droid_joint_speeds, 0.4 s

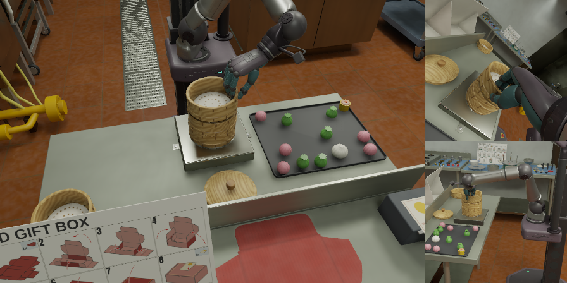R joints -60 35 -55 81 -23 78 95, 547 49 191, 4 -24 -97, 17 -95 24, 3, tips 15 36 124, 20 57 126, 4 52 124, -13 50 122, -28 56 109. Torso joints 536. Base. Camera 1258 -171 775, -68 14 -72, 21 98 0

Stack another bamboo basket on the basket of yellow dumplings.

[0.00, 0.01, 0.01, 0.01, 0.01, -0.01, 0.01, 1.00, 0.000, 0.000, 0.000, 0.000, 0.000, 0.000, 0.000, 0.000, 0.000, 0.000, 0.000, 0.000, 0.000, 0.000, 0.000, 0.000, 0.000, 0.000, 0.000]
